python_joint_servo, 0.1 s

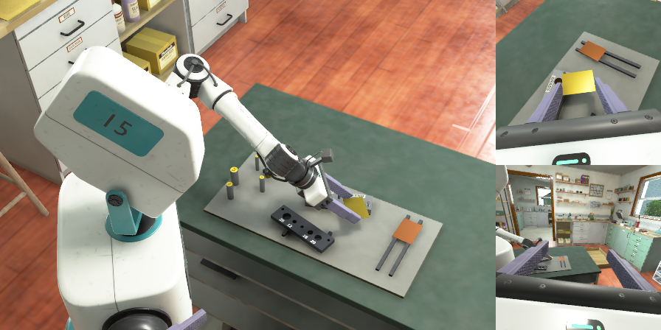R joints -4 52 112 142 -41 94 23, 191 -297 466, 84 54 -7, 53 -84 -8, 128. L joints 97 59 -118 114 -141 50 77, 570 271 79, 67 -3 -74, -5 -100 0, 70. Torso joints 347. Base. Camera 161 -837 1363, 10 71 -70, 98 -19 -5
right.servo_j([-0.070, 0.905, 1.959, 2.476, -0.713, 1.635, 0.405])
right.gripper.move(0.128)
left.servo_j([1.697, 1.024, -2.066, 1.998, -2.453, 0.872, 1.351])
left.gripper.move(0.070)
torso.move(0.347)
base.move(0.000, 0.000, 0.000)

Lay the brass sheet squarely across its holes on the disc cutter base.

left.servo_j([1.757, 1.122, -2.130, 1.913, -2.282, 0.636, 0.995])
left.gripper.move(0.066)
